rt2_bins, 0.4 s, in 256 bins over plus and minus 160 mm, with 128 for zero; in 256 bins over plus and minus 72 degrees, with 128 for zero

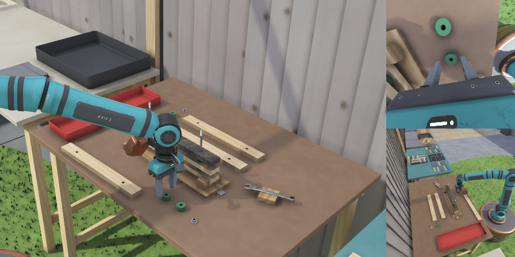R 488 -470 39, 0 0 -100, -98 22 0, 47. Camera -587 -1222 1052, 73 45 -51, 54 -84 3

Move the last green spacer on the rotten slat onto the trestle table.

0 168 170 175 128 128 128 146
